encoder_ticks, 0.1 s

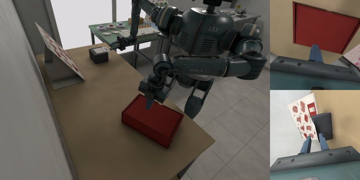R joints 55 118 -146 105 -92 -80 92, 120 -610 85, 92 -36 -13, -12 6 -99, 27. L joints 95 5 -97 63 99 -82 58, 546 -18 153, 3 -8 -100, -3 100 -8, 0. Torso joints 393. Base. Camera 958 153 620, -65 -39 -66, -57 82 8
2673,3392,385,3237,999,1135,3092,27,3134,2109,943,2760,3173,1115,2712,0,393,0,0,2048

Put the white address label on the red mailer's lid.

2600,3324,434,3230,1072,1099,3086,27,3135,2110,944,2764,3174,1115,2714,1,392,0,0,2048
